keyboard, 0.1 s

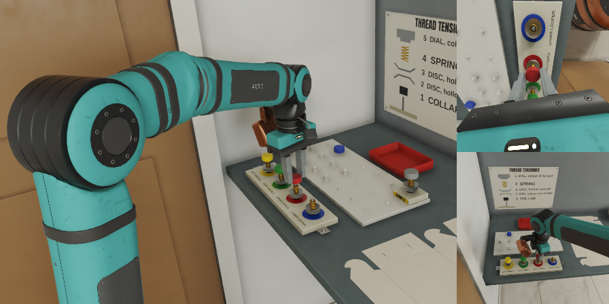R 86 522 920, 0 100 0, -83 0 -56, 29. Camera 600, -6 43 90, 99 14 0

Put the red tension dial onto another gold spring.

> f1 x8
